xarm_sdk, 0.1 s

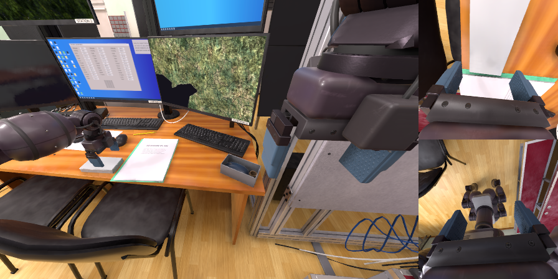R 444 -115 351, 0 0 -100, 0 -100 0, 94. L 741 486 67, 1 0 -100, 100 -1 1, 94. Camera 309 6 474, 82 6 -57, 7 -100 0
right.set_servo_cartesian([444.4, -115.3, 351.3, 180.0, 0.0, 0.0])
right.set_gripper_position(850)
left.set_servo_cartesian([741.4, 486.3, 67.5, 179.6, -0.1, 89.3])
left.set_gripper_position(849)

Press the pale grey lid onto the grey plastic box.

right.set_servo_cartesian([444.4, -115.4, 351.2, 180.0, 0.0, 0.0])
left.set_servo_cartesian([741.2, 486.1, 67.6, 179.6, -0.2, 89.3])
